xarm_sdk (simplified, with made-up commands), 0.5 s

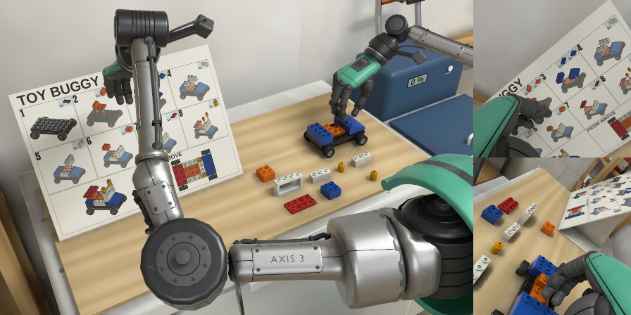R 591 -99 87, 0 14 -99, 0 99 14, 24, tips 15 27 124, 24 66 125, 6 66 125, -10 41 66, -21 39 59. L 542 407 283, 0 0 -100, -100 0 0, 96, tips 15 12 123, 21 -106 124, 4 -106 125, -13 -107 122, -28 -104 102. Base. Camera -209 610 759, 71 -36 -61, -47 -88 -3
right.set_servo_cartesian([591.3, -99.2, 87.5, 172.2, -0.1, 179.8])
right.set_gripper_position(215)
right.move_thumb(15.0, 27.0, 124.4)
right.move_index(23.6, 66.4, 125.4)
right.move_middle(6.4, 66.2, 125.4)
right.move_ring(-9.7, 40.7, 66.1)
right.move_little(-21.0, 38.9, 59.4)
left.set_servo_cartesian([541.7, 407.2, 283.4, 179.9, -0.1, -90.1])
left.set_gripper_position(850)
left.move_thumb(15.1, 12.0, 123.1)
left.move_index(21.1, -105.7, 124.2)
left.move_middle(4.0, -106.2, 125.3)
left.move_ring(-12.5, -106.9, 121.5)
left.move_little(-28.1, -104.4, 102.2)
base.move(0.0, 0.0, 0.0)

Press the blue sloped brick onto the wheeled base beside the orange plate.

right.set_servo_cartesian([590.4, -100.4, 80.9, 171.8, -0.2, 179.7])
right.set_gripper_position(212)
right.move_thumb(14.9, 26.9, 124.4)
right.move_index(23.6, 65.8, 126.0)
right.move_middle(6.4, 66.1, 125.4)
right.move_ring(-9.7, 39.7, 66.1)
right.move_little(-21.0, 39.2, 59.2)
left.set_servo_cartesian([541.4, 407.0, 283.7, 180.0, -0.1, -90.1])
base.move(0.1, -0.1, 0.0)
